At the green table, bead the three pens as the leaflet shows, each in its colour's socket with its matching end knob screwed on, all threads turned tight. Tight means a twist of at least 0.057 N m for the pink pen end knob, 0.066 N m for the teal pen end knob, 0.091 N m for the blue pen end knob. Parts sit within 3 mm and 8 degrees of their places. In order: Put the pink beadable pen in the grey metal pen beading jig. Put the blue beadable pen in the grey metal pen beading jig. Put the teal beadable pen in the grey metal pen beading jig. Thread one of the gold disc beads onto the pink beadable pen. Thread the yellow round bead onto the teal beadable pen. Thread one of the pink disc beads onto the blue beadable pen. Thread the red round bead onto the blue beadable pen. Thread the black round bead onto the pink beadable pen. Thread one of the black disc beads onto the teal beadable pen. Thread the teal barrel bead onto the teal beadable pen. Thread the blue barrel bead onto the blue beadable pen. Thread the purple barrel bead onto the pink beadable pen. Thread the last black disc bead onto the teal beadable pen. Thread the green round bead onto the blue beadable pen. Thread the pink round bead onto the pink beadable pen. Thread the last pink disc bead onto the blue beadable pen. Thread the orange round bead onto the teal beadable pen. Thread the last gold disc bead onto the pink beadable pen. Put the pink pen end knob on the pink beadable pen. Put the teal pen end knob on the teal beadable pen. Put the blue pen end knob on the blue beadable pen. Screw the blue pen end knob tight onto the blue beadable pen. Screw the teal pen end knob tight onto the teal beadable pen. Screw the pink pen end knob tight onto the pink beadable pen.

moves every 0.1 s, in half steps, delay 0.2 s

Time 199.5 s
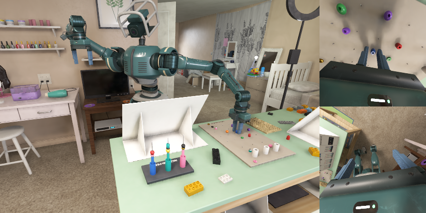C520 R392527501500600499411500546110e355484566 L612621469499600499541499409025e596537537

hold
hold
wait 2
L500494500
L500482500
L496474495500504500500
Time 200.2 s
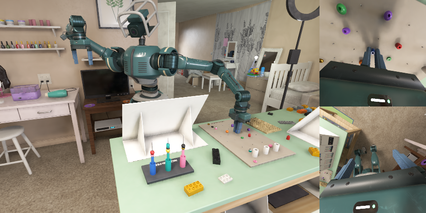C520 R392527501500600499411500546110e355484566 L612621469499600499541499409012e596536537

L487472486500512500500
L474468470500520500500e503494486
L457462451502524499500e504496468
L445456432500524500500e504492455
L436456423500524500500e503494440
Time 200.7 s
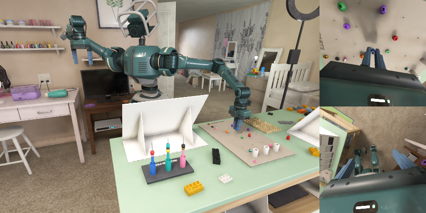C520 R392527501500600499411500546110e355484566 L608614465499600499531499405012e597534535

L434456422500522500500
L433456420500520500500
L432458423500520500500
L430458423500522500500
L427460427500526500500e484494422
